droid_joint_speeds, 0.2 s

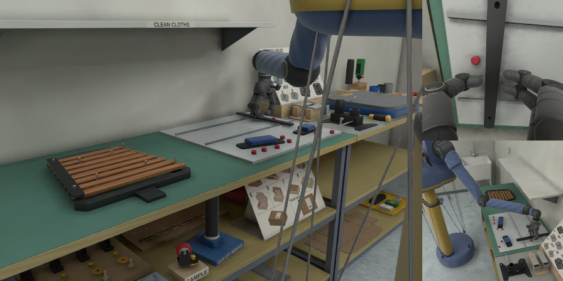R joints 15 28 58 62 24 -94 -148, 417 -1002 794, 0 1 -100, 47 88 0, 34, tips 0 -29 158, 15 28 161, -15 28 161. Torso joints 924. Base. Camera 82 763 1199, 30 -91 -28, -95 -32 0

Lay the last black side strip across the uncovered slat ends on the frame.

[0.02, 0.00, 0.02, -0.08, -0.03, 0.08, 0.01, 0.77, 0.000, 0.000, 0.000, 0.000, 0.000, 0.000, 0.000, 0.000, 0.000, 0.000, 0.000, 0.000, 0.00]
